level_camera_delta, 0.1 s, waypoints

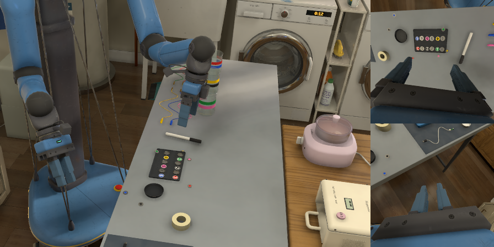R -284 873 980, 37 76 -53, -55 -28 -79, 24. L 52 794 1214, -13 98 -15, 30 18 94, 94. Camera 967, 3 56 83, 100 -6 0

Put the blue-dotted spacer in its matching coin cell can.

R535505515504494492500 L525495535488452517500
